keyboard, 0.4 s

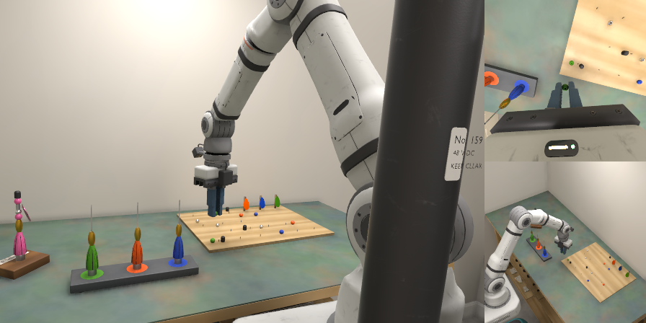R -56 266 855, 1 100 0, 69 -1 72, 13. Base. Camera 376, 1 15 99, 100 -6 0

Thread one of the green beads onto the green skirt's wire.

> a71 r35 s58 e2 x13
